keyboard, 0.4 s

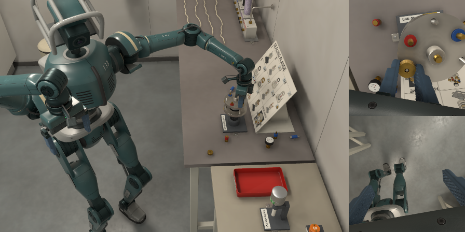R -329 794 749, 0 100 0, -69 0 -73, 110. L 277 1159 1300, 0 100 0, 32 0 95, 24. Base. Camera 1337, -2 69 73, 100 3 0

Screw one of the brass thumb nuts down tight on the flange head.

L> e8 x24
